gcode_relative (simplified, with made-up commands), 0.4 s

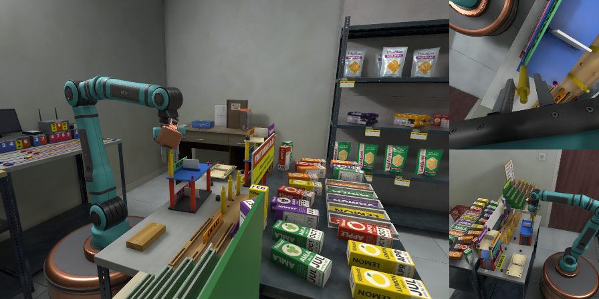R 461 176 203, 0 0 -100, 19 98 0, 34. Base. Camera 1304 -169 458, -79 56 -24, 57 82 1

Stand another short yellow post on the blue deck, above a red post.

G91 G1 X15.9 Y14.4 Z57.0
